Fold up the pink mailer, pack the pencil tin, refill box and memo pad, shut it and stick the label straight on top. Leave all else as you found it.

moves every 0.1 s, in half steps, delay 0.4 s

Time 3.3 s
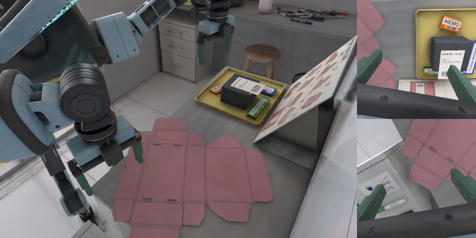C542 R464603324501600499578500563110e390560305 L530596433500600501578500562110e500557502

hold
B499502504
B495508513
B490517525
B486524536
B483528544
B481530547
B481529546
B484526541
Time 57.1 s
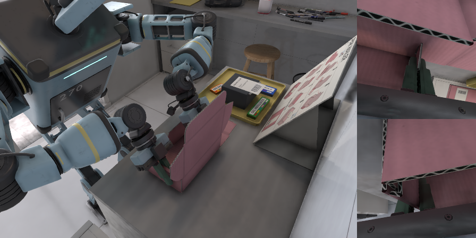C542 R492643345549576458562503579009e408593317 L524643385549580465559500581002e525585476

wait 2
R502510499497502502507
R500516497
R499524498
R498528497498502504507
R496534495498502504500
R496534495496502505507
R497538492
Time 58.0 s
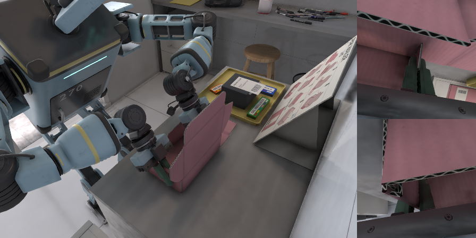C542 R493644345549576458562503579010e408594317 L524643385549580465559499581002e525584476

R497542492
R497542492
hold
R498540491
hold
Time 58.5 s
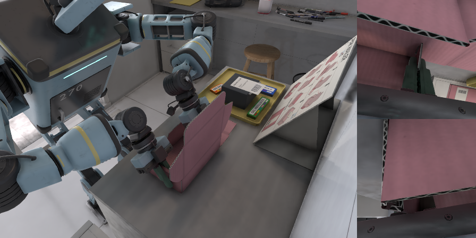C542 R492646345548577459562503579010e408595317 L524643385549580465559499581002e525585476

hold
L503502498500500500500
hold
hold
hold
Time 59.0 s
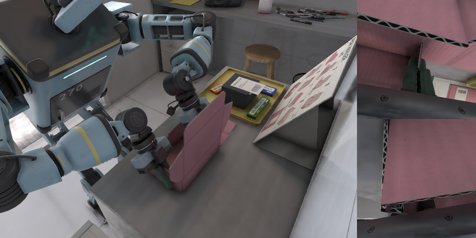C542 R492646345548578459562503579010e408595317 L524643385549580465559499581002e525585476

R497516490493502498490 L503502498500500500520
R497498490 L500496497
R498494491 L494462502
L486428511500502503492
L488428530504504512500
R499500496 L493452546510504523493e500464546
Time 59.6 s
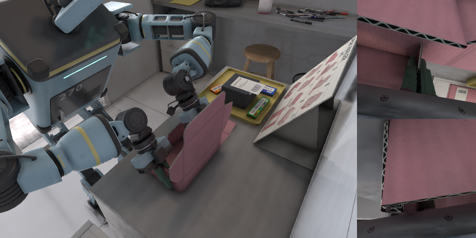C542 R492646345547578459562503578010e408595316 L524644385549580465559499580018e525585476

R495502491 L492480552515506532500
R489502483 L487500551517506535495
R481504472497498502500 L478518547518504536500
R477502464 L475530542518502536500
R480502468496496501500 L477542548517502538500
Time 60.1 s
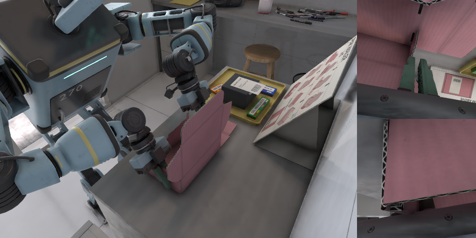C542 R492645344548577458563503578009e408594316 L522630391541585467561501579005e525577483

R486502478 L482544552514502535500
R491512489 L490530536510500523500
R498520494 L497512512
R499520496
hold
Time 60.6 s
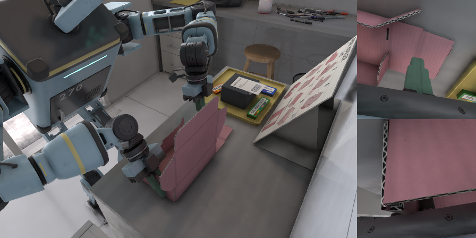C542 R487645336549577459561503579009e399593312 L516637406506598483562510578000e526581494

hold
hold
hold
hold
L500498500
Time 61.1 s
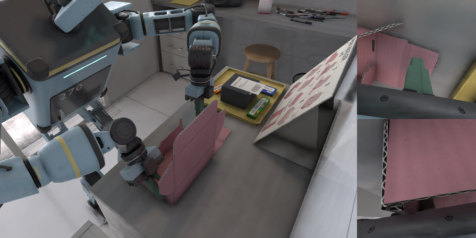C542 R486646336548578461561502579009e399594312 L515639409500599486561511578000e526582494

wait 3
L464512515503502498500e500496503
L428524531e499498511
L411530529503500498500
L416530512504500499500
L434526470
